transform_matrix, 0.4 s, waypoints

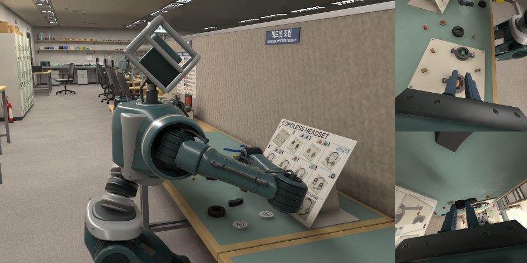R 348 54 60, 5 78 -62, -100 6 0, 20. L 283 483 106, 1 -71 -71, -100 -2 0, 18. Base. Camera -191 -1155 517, 30 93 -21, 95 -31 0
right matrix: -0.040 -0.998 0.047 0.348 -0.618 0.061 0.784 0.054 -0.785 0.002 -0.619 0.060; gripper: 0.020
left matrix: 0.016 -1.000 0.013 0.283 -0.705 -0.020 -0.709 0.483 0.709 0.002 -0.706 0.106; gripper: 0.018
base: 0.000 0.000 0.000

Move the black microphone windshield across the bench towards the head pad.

right matrix: -0.022 -0.999 0.026 0.334 -0.619 0.034 0.785 0.083 -0.785 0.001 -0.619 0.030; gripper: 0.010
left matrix: 0.016 -1.000 0.013 0.283 -0.705 -0.020 -0.709 0.483 0.709 0.002 -0.705 0.106
